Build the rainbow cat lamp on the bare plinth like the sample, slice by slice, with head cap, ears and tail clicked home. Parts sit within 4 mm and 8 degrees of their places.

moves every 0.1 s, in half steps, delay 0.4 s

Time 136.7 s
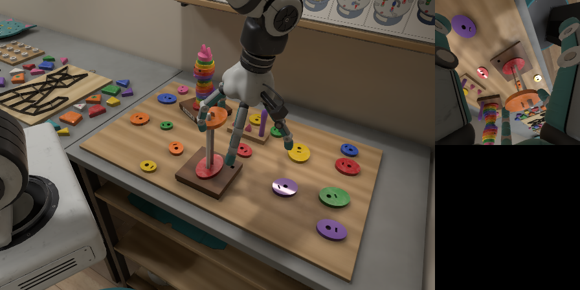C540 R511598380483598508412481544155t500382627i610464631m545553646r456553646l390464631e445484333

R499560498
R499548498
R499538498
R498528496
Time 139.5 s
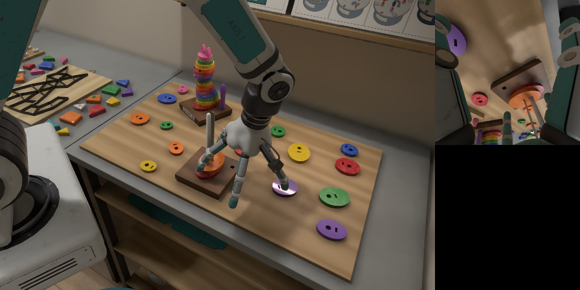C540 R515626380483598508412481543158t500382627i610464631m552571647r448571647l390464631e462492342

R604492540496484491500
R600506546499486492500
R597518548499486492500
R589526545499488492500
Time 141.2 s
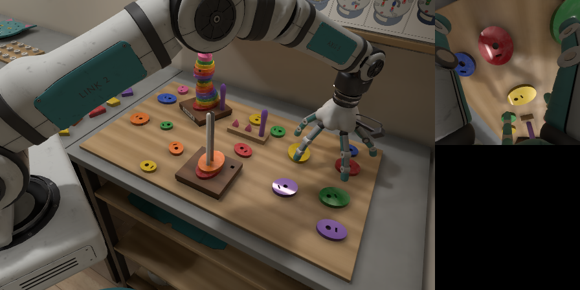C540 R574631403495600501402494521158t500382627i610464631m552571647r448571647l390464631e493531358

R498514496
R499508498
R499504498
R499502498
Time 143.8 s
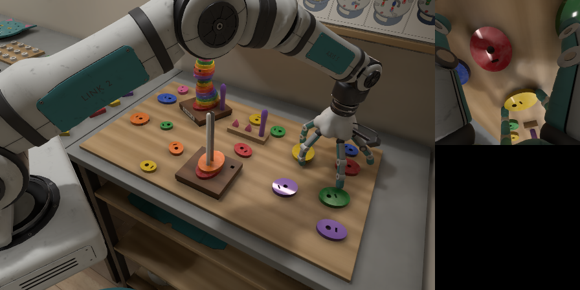C540 R573635402494600502403494525151t500382627i610464631m541551647r455550648l390464631e493532358

R455436491501558502500
R453440492502560504500
R453444492502562504500
R455448491501562502500
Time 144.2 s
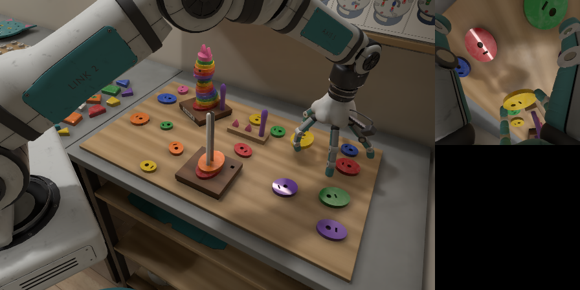C540 R568624401495600503411494546150t500382627i610464631m540550647r454549648l390464631e488521356

R455452491503564501500
R453454492503564501500
R453456492503564501500
R453456492503564501500
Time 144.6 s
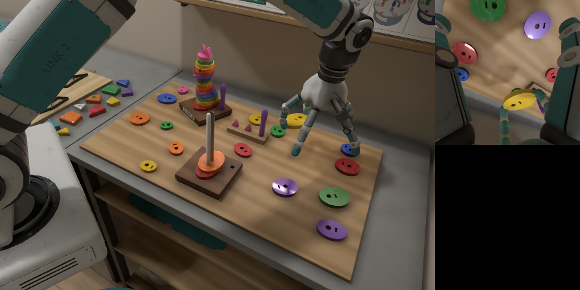C540 R559611400496600506441493580150t500382627i610464631m539550647r454549648l390464631e479508352

R452458490503566501500
R450460491503566501500
R450464491503566501500
R450464491503566501500
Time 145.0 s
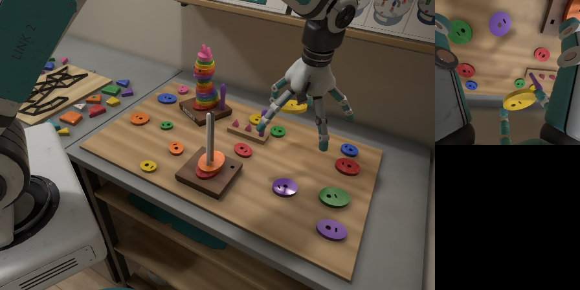C540 R549601399500600509485491598150t500382627i610464631m539550647r454549648l390464631e468498347

R450464491502566499500
R449466493502566499500
R447468492502564499500
R445468493502564499500
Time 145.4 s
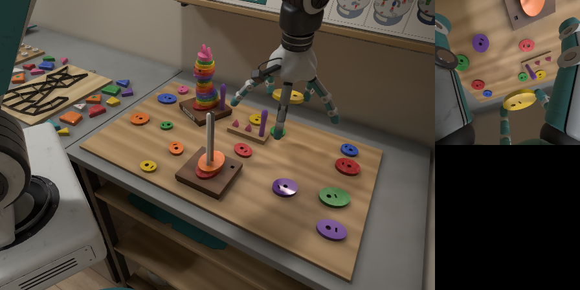C540 R538593397505599510534489593150t500382627i610464631m539550647r454549648l390464631e456490342

R445468493502566499500
R443468494502566499500
R440470493501564497500
R438472492499562498500
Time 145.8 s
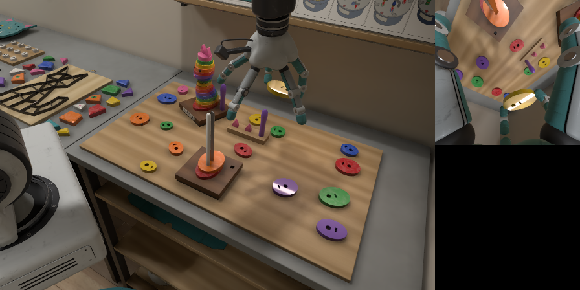C540 R527586396510599508574487566150t500382627i610464631m539550647r454549648l390464631e444484337

R434474493500562500500
R431478492502562499500
R430486493501558497500
R431494492499552498500
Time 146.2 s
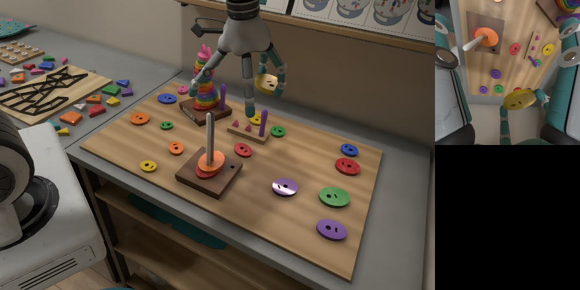C540 R515580395514599503596485523150t500382627i610464631m539550647r454549648l390464631e434481331

R437504494500544500500
R447514494500534500500
R461522495500524500500
R474522496500516500500
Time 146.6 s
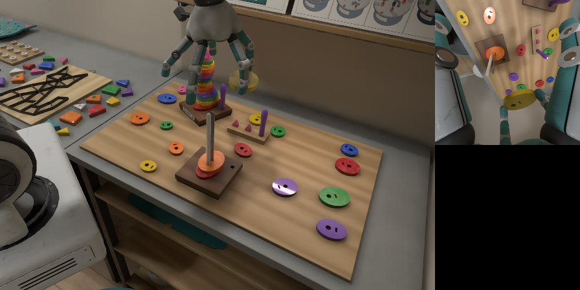C540 R500575394516599496596484478150t500382627i610464631m539550647r454549648l390464631e425480325

R488514497
hold
hold
hold
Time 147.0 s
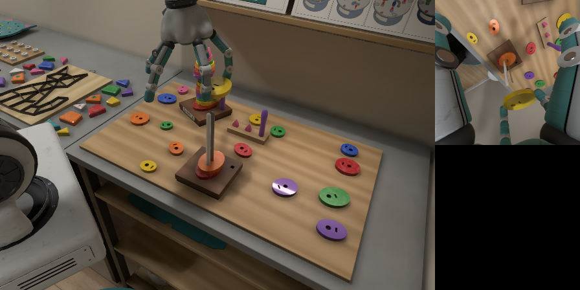C540 R488578393515598492587483453150t500382627i610464631m539550647r454549648l390464631e422480322

hold
hold
R503498497
hold
hold
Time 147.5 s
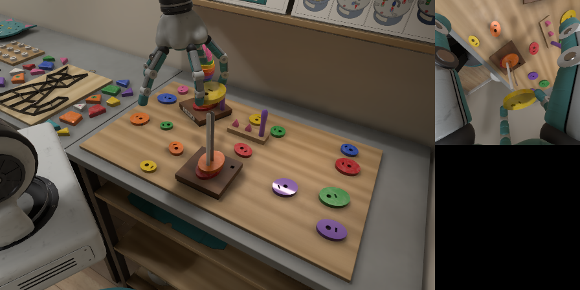C540 R487580393515599491585483451150t500382627i610464631m539550647r454549648l390464631e422480322

hold
R500512496496492495500
R502524495492488492500
R503532497495490493500
R501536497
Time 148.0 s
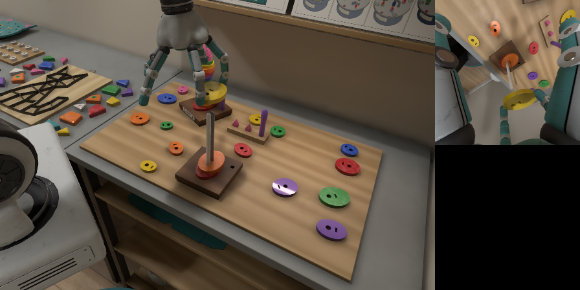C540 R487580393515599491585483451150t500382627i610464631m539550647r454549648l390464631e422480322

R498530496500500500500
R501520497
R500516496
R500514496
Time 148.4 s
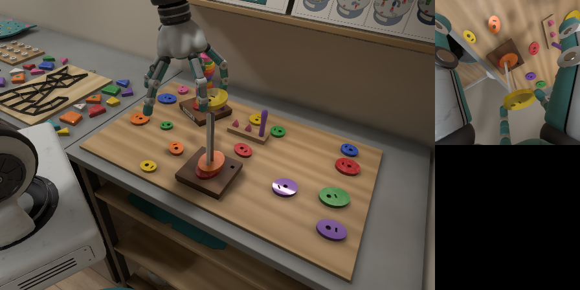C540 R488586392519597489587478457150t500382627i610464631m539550647r454549648l390464631e424480324

R501514497
R499516498
R499530498
R501548497
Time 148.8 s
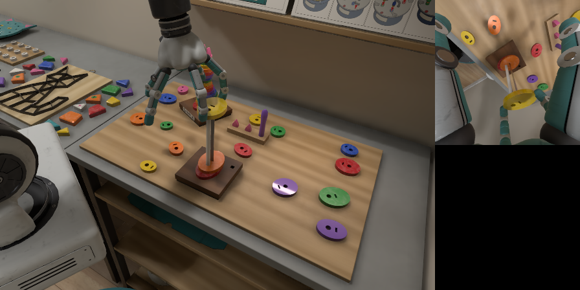C540 R487591392519597489587478457150t500382627i610464631m539550647r454549648l390464631e425480326

R501566497
R499576498
R499578498
R498576496
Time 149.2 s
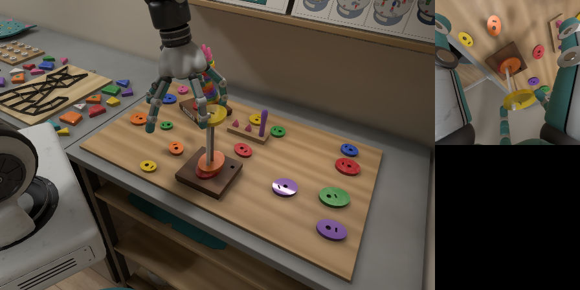C540 R487597392519597489587478457150t500382627i610464631m539550647r454549648l390464631e427480328

R499566498
R499554498
R500542496
R498532496
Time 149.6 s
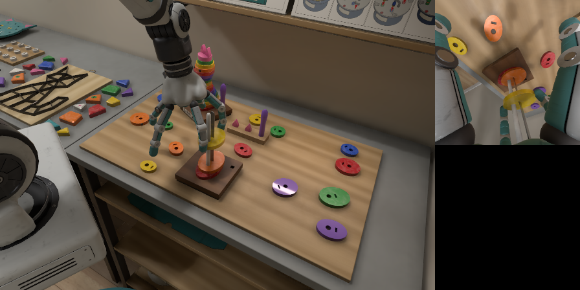C540 R488613392519597488587478457150t500382627i610464631m539550647r454549648l390464631e433482337

R499522498
R499514498
hold
hold
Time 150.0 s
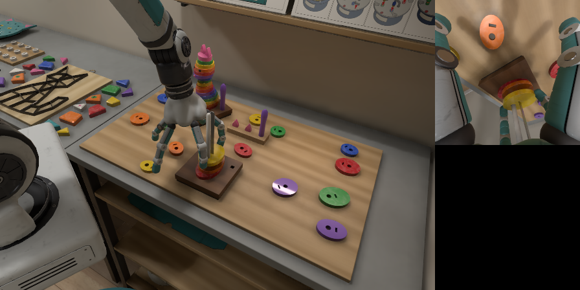C540 R488625392519597488587478457150t500382627i610464631m539550647r454548648l390464631e438485345

hold
Rm507509500r494508500
Rm507510500r493509500
Rm509512499r492511499
R501500497m508511498r494511498
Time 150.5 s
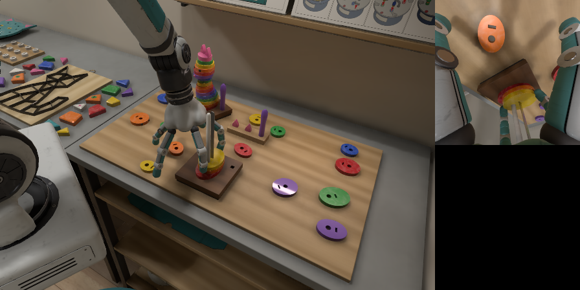C540 R488628392519597489587478457150t500382627i610464631m539550647r454549648l390464631e440486348

Rm504508499r498511498
Rm502506500r503508499
Rr504505500
Rr504502500
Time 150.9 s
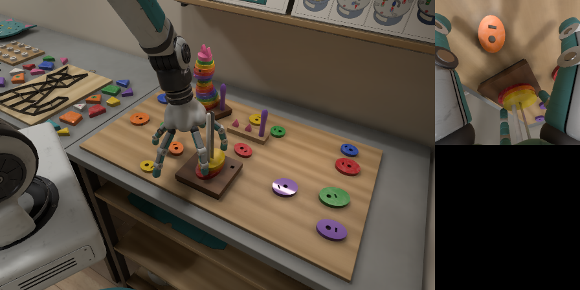C540 R487628392519597489587478457158t500382627i610464631m546560647r447558648l390464631e440486348

hold
hold
R491478499
R482456499
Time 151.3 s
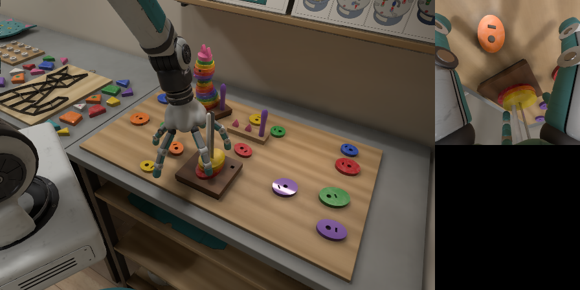C540 R488628392519597489587478457158t500382627i610464631m550568646r449567646l390464631e440486348

R485432491
R496418480500504500500
R520418470501512502500
R544426466502520504500
R572438465502526504500
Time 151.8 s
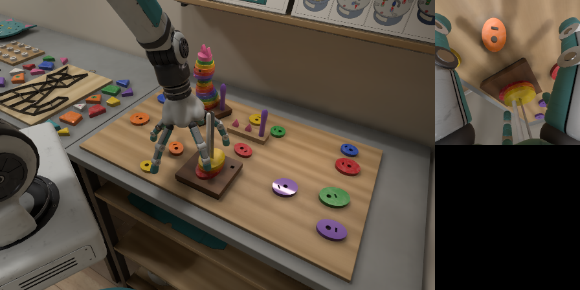C540 R486624393519597489587478457158t500382627i610464631m550568646r450568646l390464631e437485344

R591452468502530504500
R602466474502534504500
R607476481503536503500
R607492485503538503500
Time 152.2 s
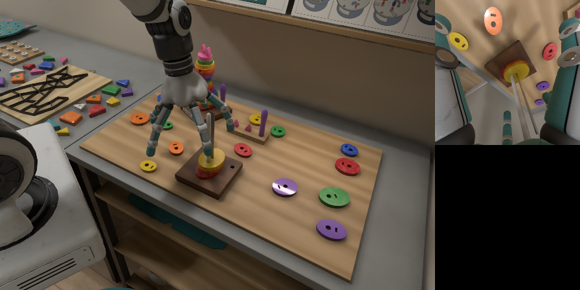C540 R489607387517598488584479450158t500382627i610464631m550568646r450568646l390464631e430481332

R605506490505538502500
R601522496505538502500
R598534500505540502500
R593544499504540500500
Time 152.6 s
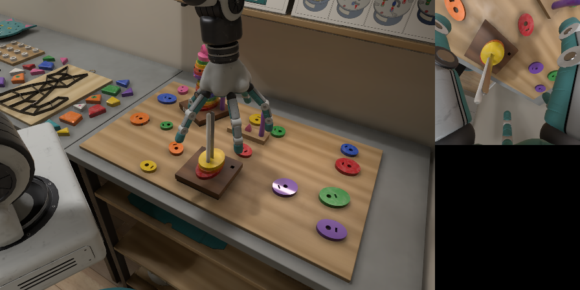C540 R510598382511599487569483430158t500382627i610464631m550568646r450568646l390464631e438483334

R591550500506538499500
R591554500506536499500
R589558499506534498500
R584558499506532498500
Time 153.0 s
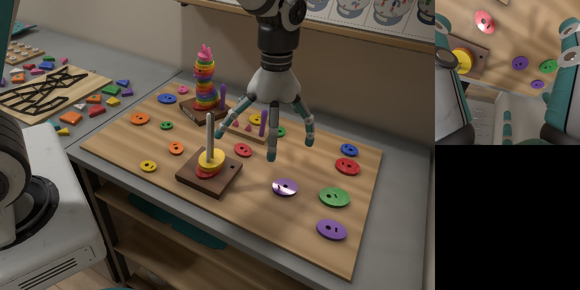C540 R533603381504599488546488412158t500382627i610464631m550568646r450568646l390464631e455489342

R578556499506528498500
R567552500504520498500
R553544501504514498500
R538536501503510497500
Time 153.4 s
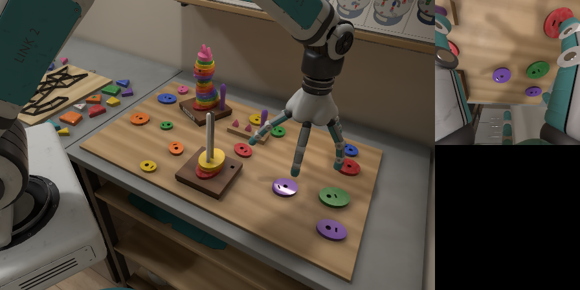C540 R553615381500600491520492402158t500382627i610464631m550568646r450568646l390464631e474502347

R524528501501506497500
R511516500
hold
hold
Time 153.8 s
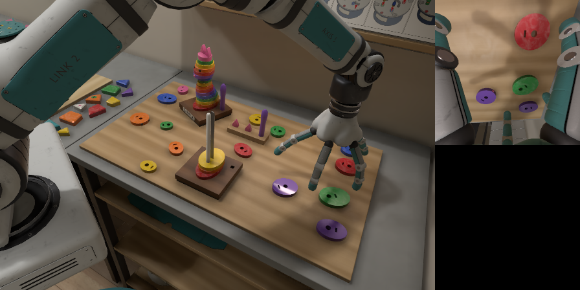C540 R568626382499600494503494400158t500382627i610464631m550568646r450568646l390464631e486515349

hold
hold
hold
hold
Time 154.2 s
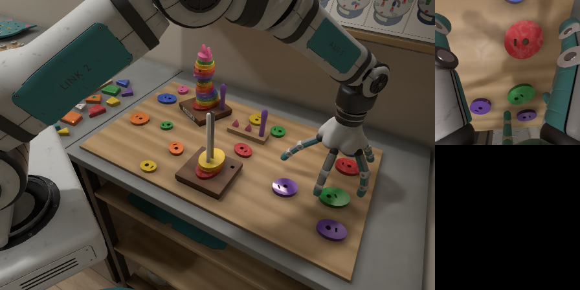C540 R572631382500600495500495400158t500382627i610464631m550568646r450568646l390464631e489519350

R498498501
hold
R497498499
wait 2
R497512497500496500500
R495524498500492500500
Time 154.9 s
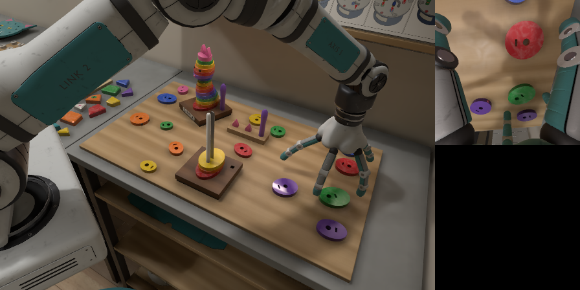C540 R571631382500600495500495400158t500382627i610464631m550568646r450568646l390464631e489519350

R497526499
R500516500
R499508498
R497504499
hold
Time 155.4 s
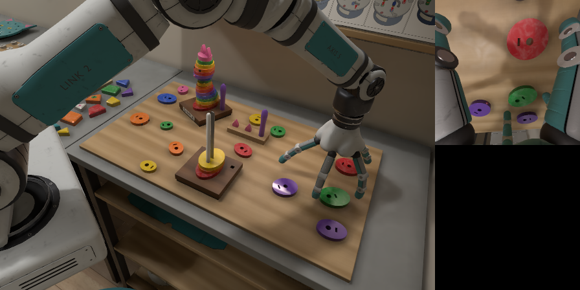C540 R571634382500600495503495400158t500382627i610464631m550568646r450568646l390464631e490520350

R499500498
hold
hold
Rm495494501r505494501
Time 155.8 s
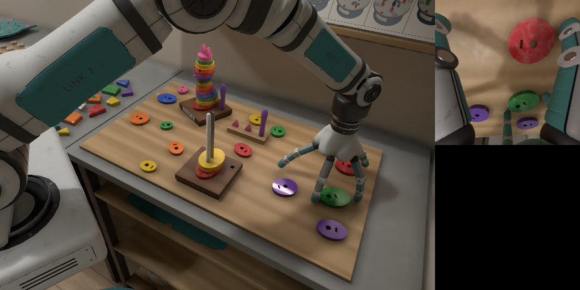C540 R571636382500600495504495400158t500382627i610464631m550568646r450568646l390464631e490521351

Rm492489502r508490502
Rm492489502r508490502
Rm492489501r507491501
Rm490487501r508489501
Rm488486501r509488501
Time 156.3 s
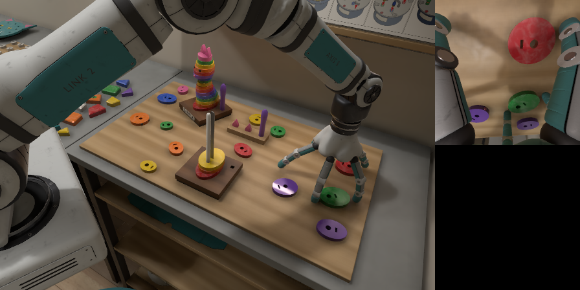C540 R571637382500600495504495400158t500382627i610464631m548565647r452565647l390464631e491521351

Rm486485500r511488500
Rm485486500r513489500
Rm483489499r514492499
Rm481492499r514494500
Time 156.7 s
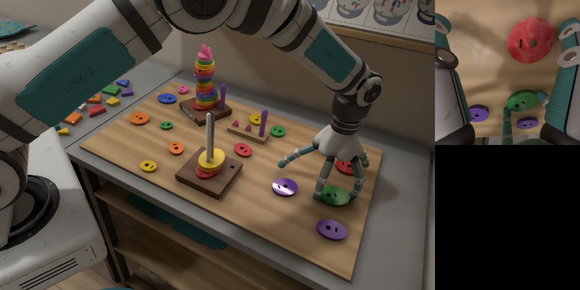C540 R571636382500600494503494400156t500382627i610464631m542556648r458556648l390464631e490521351

Rm480495498
hold
R496498500503498501500m480496498
R493484499
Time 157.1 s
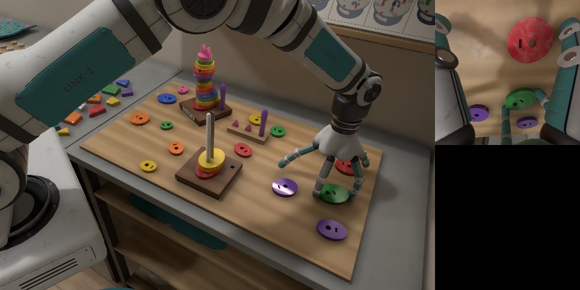C540 R571636382500600494503494400149t500382627i610464631m541550648r458550648l390464631e490521351

R488464498502496499500
R475444498500492500500
R458432498498486501500
R443422498497480499500
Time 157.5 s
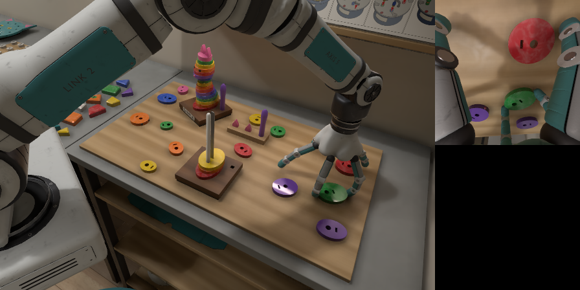C540 R571636382500600494504494400148t500382627i610464631m539549647r456549648l390464631e490521351

R430418499497474499500
R422418501497470499500
R418422502496468500500
R416426503496466502500
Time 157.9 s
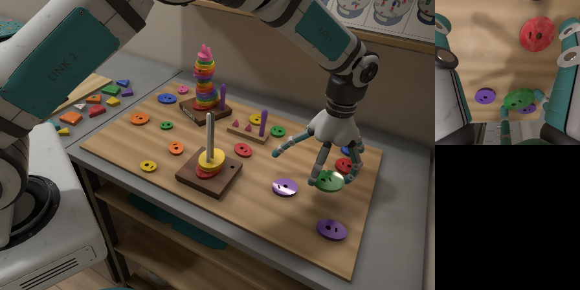C540 R564624382501600494512494401148t500382627i610464631m538549647r456549648l390464631e484513349

R415430506496466502500
R414432508496464500500
R413434509495464498500
R408438509496464500500
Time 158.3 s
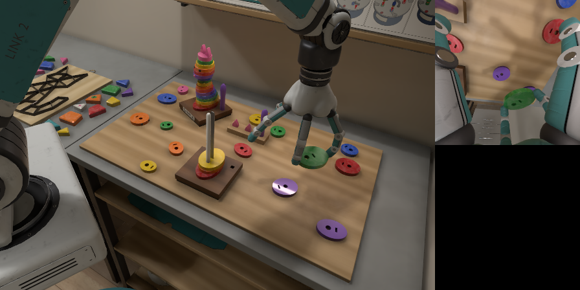C540 R547607383504600492534491407148t500382627i610464631m538549647r456549648l390464631e468497345

R407440511497464499500
R407444511497466499500
R405446512497468499500
R403454513497472499500
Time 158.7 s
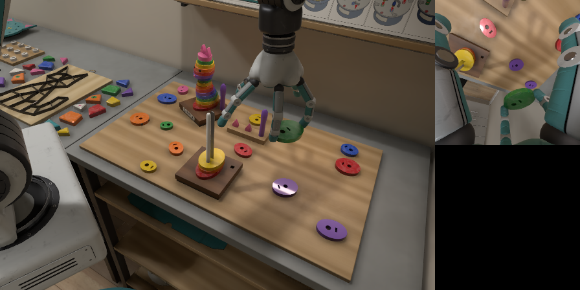C540 R529592385508599491558488419148t500382627i610464631m538549647r456549648l390464631e450487340

R404464515497474499500
R414480513498480501500
R426496510498486501500
R445510508500490500500
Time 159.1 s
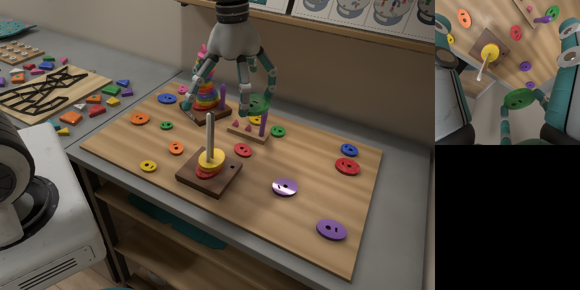C540 R508581388512599491576485437148t500382627i610464631m538549647r456549648l390464631e433481331

R464516507500494500500
R483512501501498502500
hold
hold
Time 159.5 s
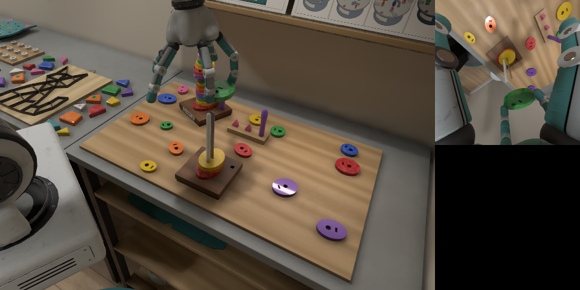C540 R490578391514599491584483449148t500382627i610464631m538549647r456549648l390464631e423480322

hold
hold
R499498498
R502504499498500501500
